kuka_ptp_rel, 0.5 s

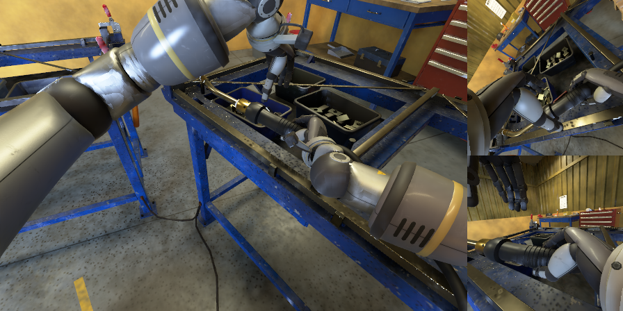R joints 101 22 -89 95 -9 -50 136, 783 98 198, 46 70 -54, 88 -28 39, 25, tips 12 14 104, 17 54 106, 3 49 105, -10 45 102, -24 72 93. L joints 108 35 -55 95 54 -91 35, 767 142 299, -1 7 -100, -98 19 2, 74, tips 13 4 104, 18 -83 105, 3 -83 105, -11 -83 102, -23 -83 88. Torso joints 126. Camera 315 34 521, 68 31 -67, 41 -91 0

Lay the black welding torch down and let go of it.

R: PTP_REL {A1 4.72, A2 -1.93, A3 -4.01, A4 -4.55, A5 17.94, A6 0.24, A7 -6.64}
R: GRIP(9.8)
L: PTP_REL {A1 3.01, A2 5.40, A3 3.18, A4 4.94, A5 5.78, A6 -4.73, A7 -0.56}
L: GRIP(74.8)
